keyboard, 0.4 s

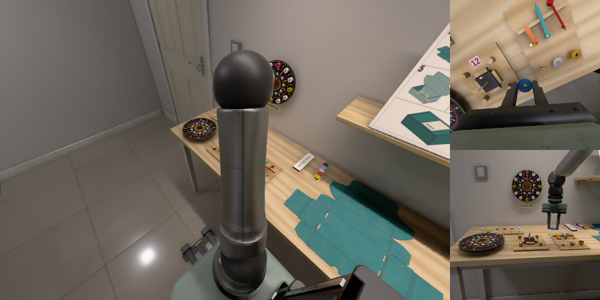R 61 571 541, 0 100 0, 32 0 -95, 30. Base. Camera 673, 0 72 70, 100 0 0

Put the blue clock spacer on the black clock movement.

> a38 r8 w78 q17 x29
